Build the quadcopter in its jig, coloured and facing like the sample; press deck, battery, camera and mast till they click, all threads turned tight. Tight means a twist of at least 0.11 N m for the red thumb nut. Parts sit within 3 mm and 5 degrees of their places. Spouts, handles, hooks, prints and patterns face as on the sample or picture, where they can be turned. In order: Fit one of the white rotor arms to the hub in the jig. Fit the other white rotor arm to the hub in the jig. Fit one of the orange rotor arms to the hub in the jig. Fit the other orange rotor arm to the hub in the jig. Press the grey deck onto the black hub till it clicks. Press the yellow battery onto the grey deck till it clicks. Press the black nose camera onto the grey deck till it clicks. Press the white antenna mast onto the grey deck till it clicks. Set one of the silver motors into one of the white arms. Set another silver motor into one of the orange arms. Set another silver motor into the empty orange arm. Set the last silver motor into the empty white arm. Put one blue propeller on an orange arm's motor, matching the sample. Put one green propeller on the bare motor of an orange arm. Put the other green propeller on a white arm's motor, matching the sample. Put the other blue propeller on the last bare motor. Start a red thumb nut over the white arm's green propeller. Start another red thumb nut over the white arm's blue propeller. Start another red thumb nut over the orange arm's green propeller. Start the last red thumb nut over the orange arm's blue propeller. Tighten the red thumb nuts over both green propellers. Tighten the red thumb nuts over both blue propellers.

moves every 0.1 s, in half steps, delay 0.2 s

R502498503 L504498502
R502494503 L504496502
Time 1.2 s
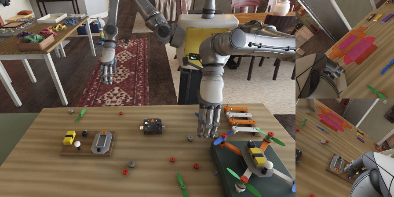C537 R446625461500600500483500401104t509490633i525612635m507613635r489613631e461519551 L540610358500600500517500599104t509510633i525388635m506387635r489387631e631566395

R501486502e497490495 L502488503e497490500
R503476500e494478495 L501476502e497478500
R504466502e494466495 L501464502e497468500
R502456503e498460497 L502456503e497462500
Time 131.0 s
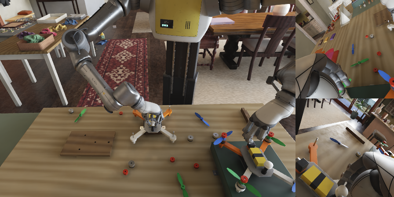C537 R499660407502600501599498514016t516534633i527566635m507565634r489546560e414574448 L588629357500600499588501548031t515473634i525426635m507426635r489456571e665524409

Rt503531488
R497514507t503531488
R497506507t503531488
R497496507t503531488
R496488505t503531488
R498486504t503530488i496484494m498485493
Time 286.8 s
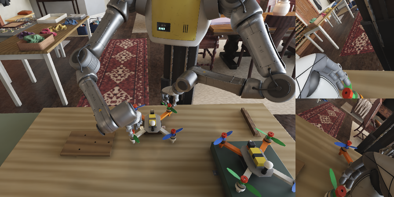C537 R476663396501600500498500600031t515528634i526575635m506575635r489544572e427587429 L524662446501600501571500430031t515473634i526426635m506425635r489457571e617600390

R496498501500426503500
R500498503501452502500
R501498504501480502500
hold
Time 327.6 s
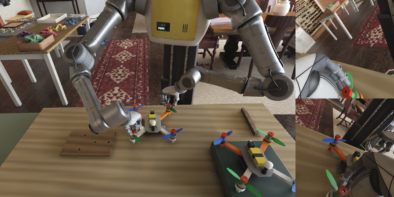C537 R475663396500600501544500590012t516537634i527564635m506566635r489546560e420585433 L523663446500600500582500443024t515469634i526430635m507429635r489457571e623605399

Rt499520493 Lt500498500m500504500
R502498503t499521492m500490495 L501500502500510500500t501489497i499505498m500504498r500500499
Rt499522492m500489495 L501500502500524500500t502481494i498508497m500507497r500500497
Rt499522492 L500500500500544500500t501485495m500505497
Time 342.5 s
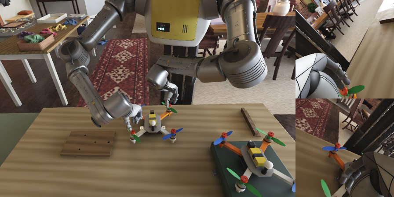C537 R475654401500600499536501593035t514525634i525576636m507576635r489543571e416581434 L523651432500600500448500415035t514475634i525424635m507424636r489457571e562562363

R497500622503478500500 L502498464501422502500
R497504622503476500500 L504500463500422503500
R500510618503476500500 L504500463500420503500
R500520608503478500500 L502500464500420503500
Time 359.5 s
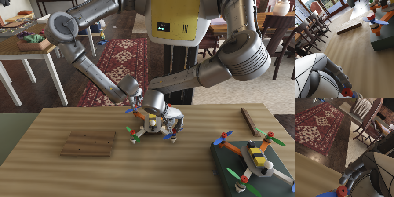C537 R475663445500600500520500598031t515527634i526574636m506574635r489544571e417551420 L524663396500600500417500445014t516465634i526436635m507434635r488454560e560555362

Lt500488497i499506499m500505498
R502498503500498500500t500502500i500497500m500498500 Lt500492498i499504499m500504499
Rt501504500i500495500m500496500 Lt500498500i500501500m500501500
R502498503500496500500t501504500i500495500m500496500 Lt500501500i500499500m500500499
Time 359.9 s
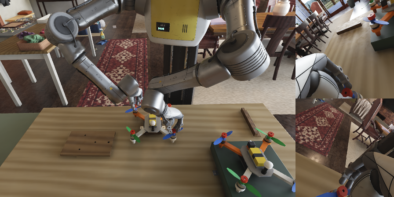C537 R475663445500600500520500598030t515528634i526573636m506573635r489544571e417551420 L524663396500600500417500445014t516465634i526435636m507434635r488454560e560555362

Rt501504500i500494500m500496500 Lt500501500m500499500
Rt501503500m500496500 Lt500501499i500499499
R501500502498502501500t500503500i500497500m500496500 Lt500501500i500498500m500499500
R501500502498508501500t501503500 L501498502500494500500t499504500i500496500m500496500
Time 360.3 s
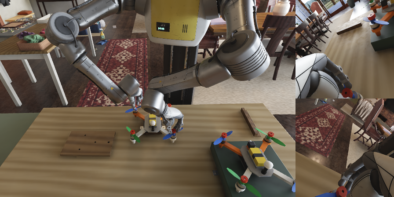C537 R475663445500600501518499598019t516532634i526567636m506568635r489544571e417551419 L524663396500600500417500444017t516467634i526434636m507432635r488454560e560555362

R501498502500522500500t500503499i499496499m500499499 L501498502500476500500t499506500i499491500m500492500r500502504
R501498502500542500500t500508498i499494498m500498499r500500497 L501498502500456500500t499505500i500493500m500494500r501503507e530502494
R501500502500568500500t500508498i499494498 L501500502500434500500i500496500m500497500r501503507
R500500503499588498500t500509498i499493498m500497499r500500497 L501500502498414501500r500501506
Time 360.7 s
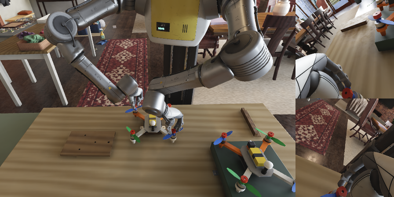C537 R475663445500600500534500594016t516534634i526566636m506566634r489544570e413551423 L524663397500600500428500431030t515472634i525426636m507426635r489456564e563555361

R500500503499598498500t501511497i498492498m500496499r500500497 L501498502498400501500r500500504e594502491
R501500504499606498500t501513496i498491497m500495498r500500497 L504498502501394502500r500499503
R502500503497608500500t501515495i498490497m500495498r500500497 L506498501501394502500e599496499
R501498502497604500500t501516495m500495498r500501497 L506500501500396503500
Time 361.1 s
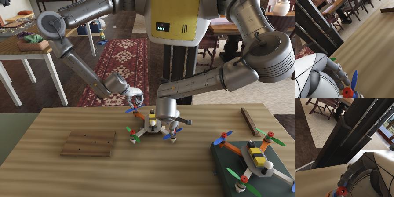C537 R475663445500600500587500548014t516535634i526565636m506564634r489544566e396552441 L524663397501600499490499401031t515473634i526426636m507425635r489457570e582556359

R502498503499594498500t501517495i498489497m500494498r500501497 L504500499500406503500
R502500503499584498500t501516495r500501497 L503500500500416503500
R504498502499582498500t501515495i498490496e488514525 L501500504502420503500e596538528
R504498502497582500500t500513496i499492497m500496498r500501498e479540561 L501498509501420504500e634596562
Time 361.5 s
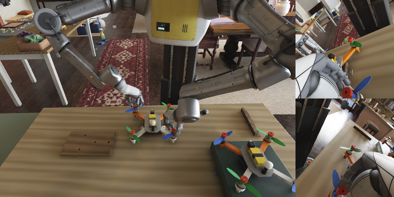C537 R475663445500600500599500487013t516535634i526565636m507564634r489545563e391551449 L524663396501600499551498414031t515473634i526426636m507425635r489456571e595554359

R504500502498584501500t500510497i499493498m500498499e471568601 L505498507500416503500e643628595
R503500505498588501500t500510497i499494498r500502499e475592632 L505498504498410504500
R502500506498594501500t500511497e494606634 L502500503497404502500
R500500503497600502500t500511497 L502500503497400502500
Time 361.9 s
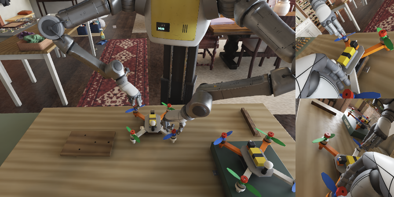C537 R475663445500600501567501426014t516534634i526564636m507564634r489546560e386564468 L524663397501600501594499467031t515473634i526426636m507425635r489456571e626578378

R498500501497604502500t500512497i498493498e538614571 L502500499497396502500
R501500502496592501500t500513496m500497498 L503500498496406501500
R504500502497574502500t501514496i498491497m500495498e546588531 L502500499496424501500
R503500500498546501500t500513496 L501500502496454501500
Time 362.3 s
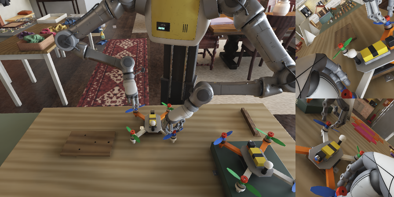C537 R475663446501600501501501400014t516535634i526565636m507564634r489547560e391586486 L524663397500600501593499537031t515473634i526426636m507425635r489456571e635605409

R503500500498518501500t500513496 L501500502497482500500
Rt500510497i499493498m500497499 L500500500497496500500
Rt500509498
Rt500509498m500498499
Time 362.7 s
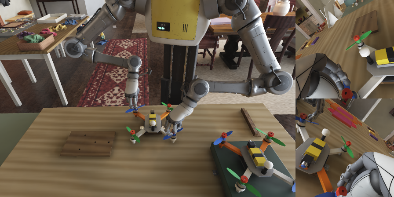C537 R475663446500600500480500402014t516535634i526565636m507564634r489547560e396593488 L524663397500600500583500556031t515473634i526426636m507425635r489456571e633612418

Rt500510497m499497499
Rt500507498i499496499m500498499 Lt500497500i500503500m500502500
Rt500502500i500499500m500499500 L501498502500498500500t501495500i500506500m500505500
Rt500499500i500501500m501500500 L503500500500496500500i500506500
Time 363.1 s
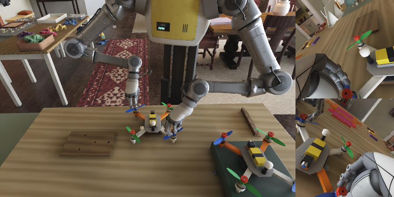C537 R475663446500600500481500402014t516534634i527565636m507564634r489547560e396593488 L524663397500600500583500556030t515473634i526426636m507426635r489456571e633612418

Rm500501500 Lt501496500i500506500m500505500
Rt500499500i500501500m500502500 Lt501496500m500505500
Ri500501500
R501500502500494500500t499496500i500504500m500505500 L501498502500506500500t500496499i499504499m500501499
